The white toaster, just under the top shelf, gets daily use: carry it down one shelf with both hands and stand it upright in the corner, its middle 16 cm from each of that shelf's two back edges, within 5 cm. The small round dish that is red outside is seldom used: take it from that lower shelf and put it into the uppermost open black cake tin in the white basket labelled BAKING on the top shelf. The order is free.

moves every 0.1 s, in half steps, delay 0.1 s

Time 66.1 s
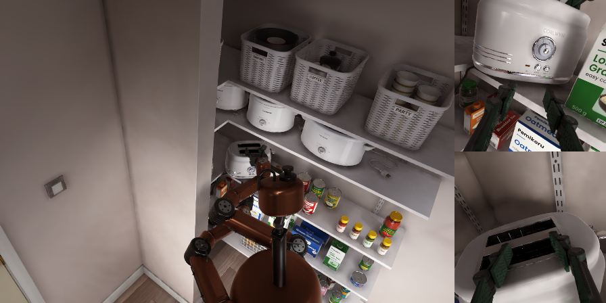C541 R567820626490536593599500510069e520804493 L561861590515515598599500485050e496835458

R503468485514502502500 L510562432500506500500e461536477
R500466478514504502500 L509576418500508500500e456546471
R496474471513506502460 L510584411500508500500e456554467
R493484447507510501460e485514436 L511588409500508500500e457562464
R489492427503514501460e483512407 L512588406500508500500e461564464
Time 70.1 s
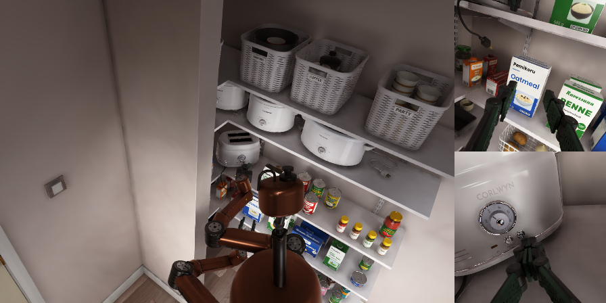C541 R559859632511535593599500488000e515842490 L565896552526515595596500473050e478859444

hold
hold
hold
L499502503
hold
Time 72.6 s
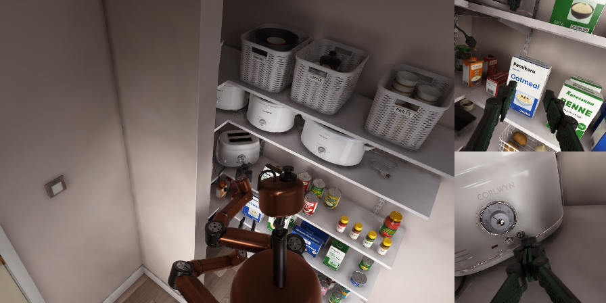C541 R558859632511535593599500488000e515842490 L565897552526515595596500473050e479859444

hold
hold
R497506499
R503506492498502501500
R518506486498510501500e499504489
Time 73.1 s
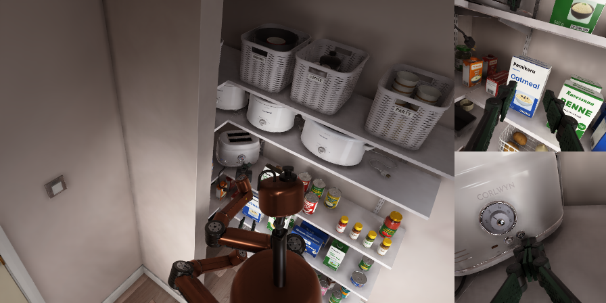C541 R558859632511535593599500489000e515842490 L565897552526515595596500473050e479859444

R538500482500518500500e499502489
R554498488500528500500e499488498
R565500500500534500500e499464512
R565500512500532500500e502452526
R558500517500526500500e506456533
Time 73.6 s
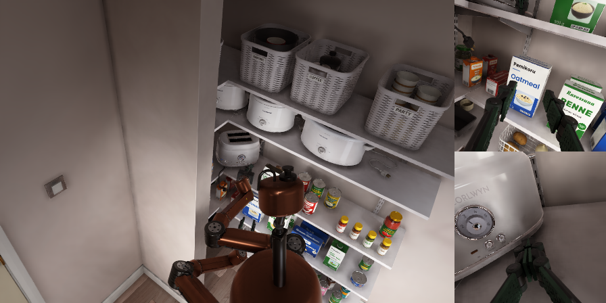C541 R567860630525536590596500473000e515840489 L565897553526515595596500473050e479859444

R541498522500516500500e507470530
R521500523e506484529
R494500523500496500500e505504522
R474500525500488500500e504520516
R461498529500480500500e505534513
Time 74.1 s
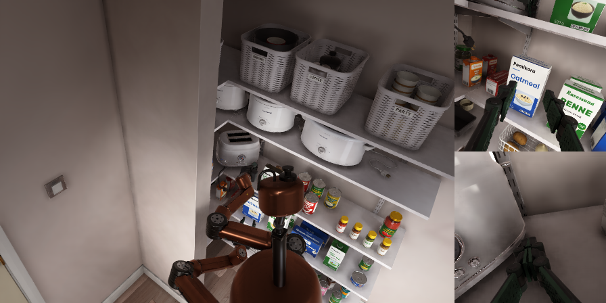C541 R575860635535536587593500462000e516834496 L565897553526515595596500473050e478859444

R456498532502476499500e507540514
R447500537500472500500e510544520
R438504541500470500500e510542524
R434506543500470500500e512540528
R430508543500468500500e513532529
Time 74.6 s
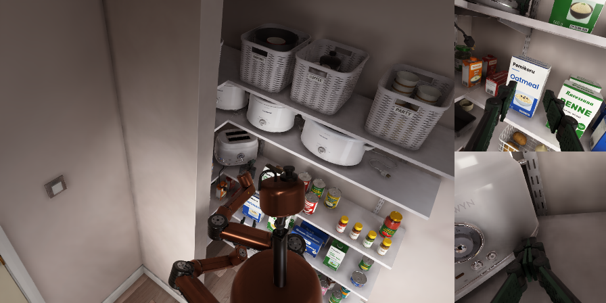C541 R568859641521535591597500477000e518842500 L566897552526515595596500473050e479859444

R428506544500470500500e515532528
R432506542500470500500e516530530
R433508544499470498500e518526534
R435510545499470498500e519520537
R436510547499470498500e521518541
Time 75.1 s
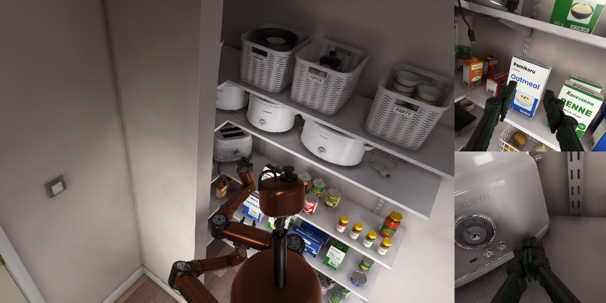C541 R557858649502535594600501498000e521848506 L565896552526515595596500473050e478859443

R439510547498472501500e521512545
R449510540498476501500e519508537
R460510532500484500500
hold
R481508516
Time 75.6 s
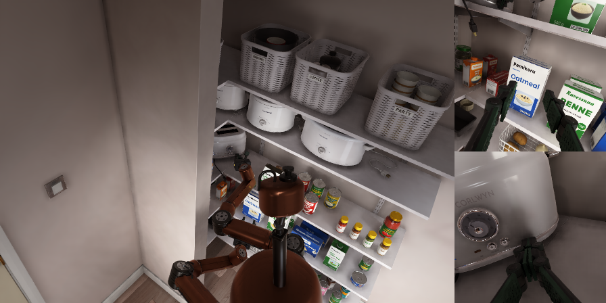C541 R547859656485535592599501516000e525850513 L565896552526515595596500473050e479859443

hold
hold
R489508510499498498500
hold
hold
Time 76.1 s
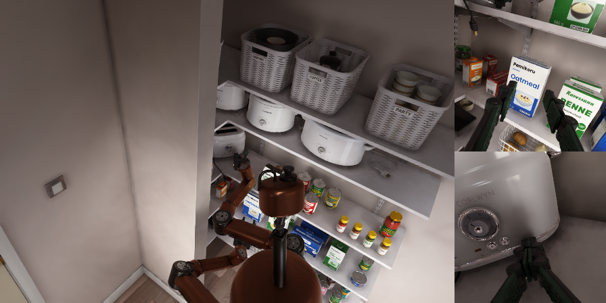C541 R546859657484535592599500517000e525850514 L565897552526515595596500473050e479859443

hold
hold
R492508511
hold
hold
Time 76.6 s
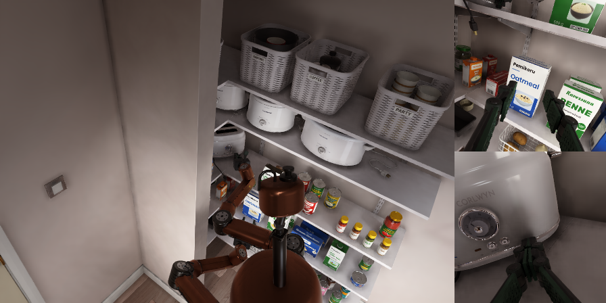C541 R546859657484535592598500517000e525851514 L565897552526515595596500473050e479859444

hold
R494508501
R500508491
R512508485497506499500
R534502482497516499500
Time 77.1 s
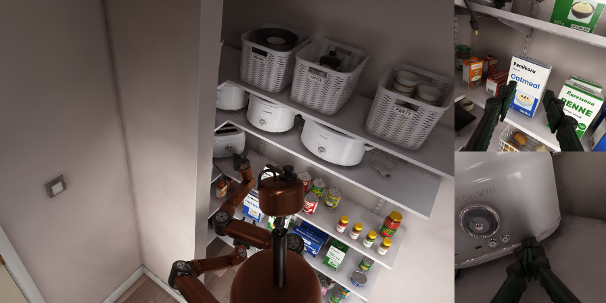C541 R545860656483535592598500518000e525851513 L565897553526515595596500473050e479859443

R551498489498526501500e488476486
R560500503498534501500
R556500516497532499500 L500500500
R550498526497526499500
R541496535
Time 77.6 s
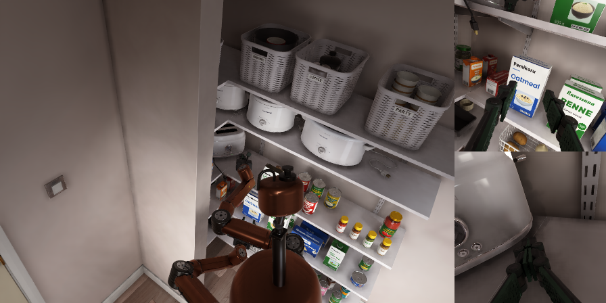C541 R557860656503537593600500497000e523847511 L565897553526515595596500473050e479859444

R532500540500508500500
R513500534e515490528
R493498522
R479496511500498500500
R470500507500494500500
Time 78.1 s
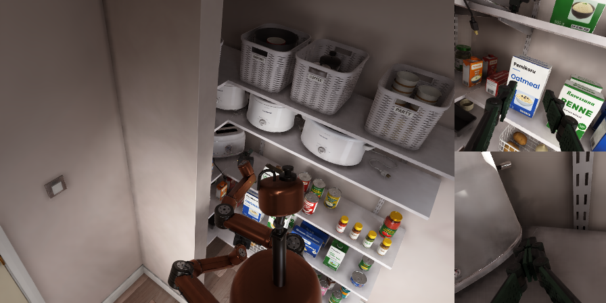C541 R561860663508537593600500491000e526843518 L565897553526515595596500473050e478859444

R464500509500492500500
R462498509500490500500
R455498510500488500500
R448500513500486500500
R447502512500486500500e502500504
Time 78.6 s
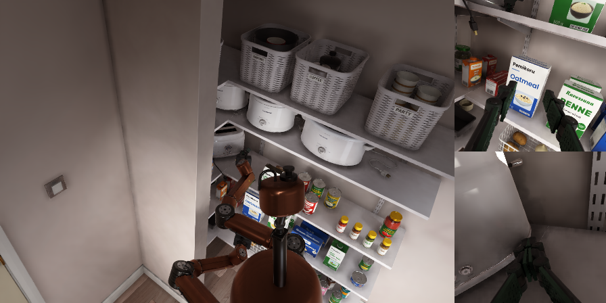C541 R556859665503537593600500496000e527844519 L566897552526515595596500473050e479859444

R450502508e501498502
R460504505e500498500
R469506505e501502502
R479506504498494501500e502502504
Re502502504
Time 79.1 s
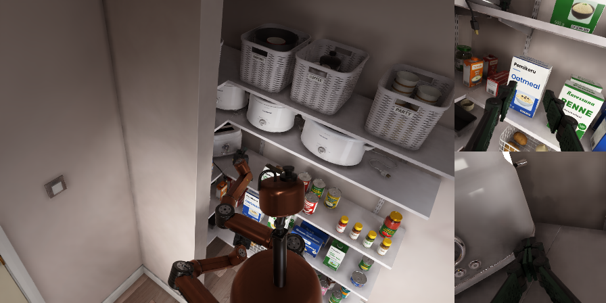C541 R550859666500537593600500500000e527844519 L565897552526515595596500474050e478859443

R488508502
hold
hold
hold
R491506496
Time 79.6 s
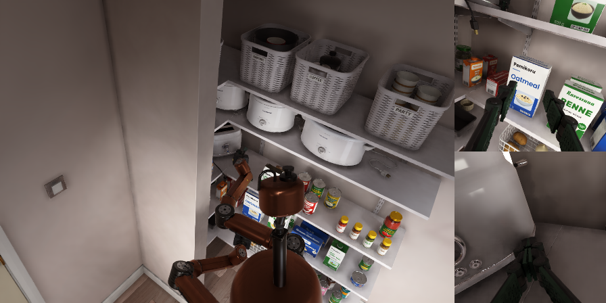C541 R550859666499536593600501501000e527844519 L565897552526515595596500473050e478859443

R494504485
R500498466
R511486447
R516476426e471494445
R513474417500500500540e469488435
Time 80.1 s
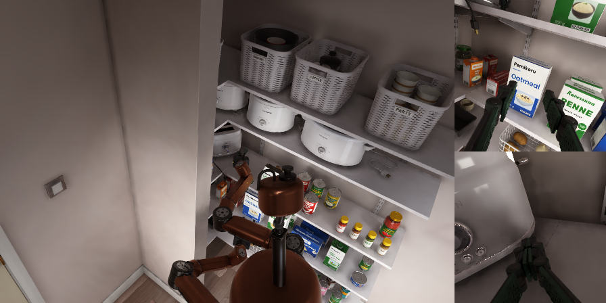C541 R550858659498537593600500502000e524845515 L565897553526515595596500473050e478859443

R508476408500500500540e467486427
R505474405499500498540e468484422
R501472402499500498540e471484418 L499500498
R499470403500500500540e476482418
R501472407500500500540e479482421
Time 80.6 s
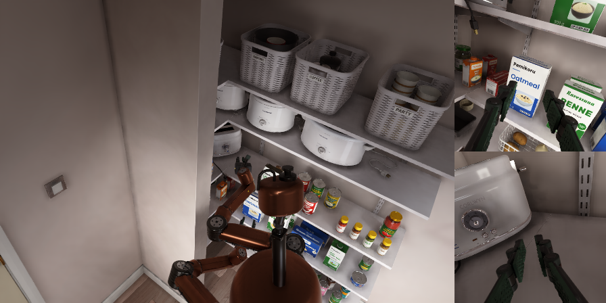C541 R552852638497537593600500503024e517843499 L565897553526515595596500473050e479859444

R503476415498500501540
R502482434497502499540
R501488454497502499533
R501492477
R503498492500500500500
